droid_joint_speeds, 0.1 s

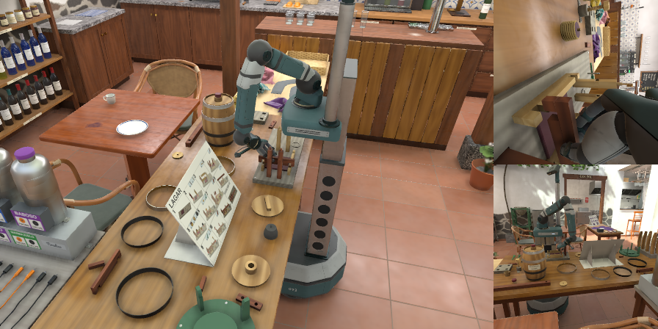R joints -51 51 121 61 124, 175 173 92, -66 -2 -75, 4 -100 -1, 6, tips 15 34 124, 21 55 126, 4 55 125. Torso joints 758. Base. Camera -61 1580 1049, 20 -79 -57, -97 -25 0

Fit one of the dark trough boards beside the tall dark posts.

[-0.07, 0.02, -0.02, 0.02, 0.18, 1.00, 0.000, 0.000, 0.000, 0.000, 0.000, 0.000, 0.000, 0.000, 0.000, -0.001, 0.000, 0.000, 0.00]
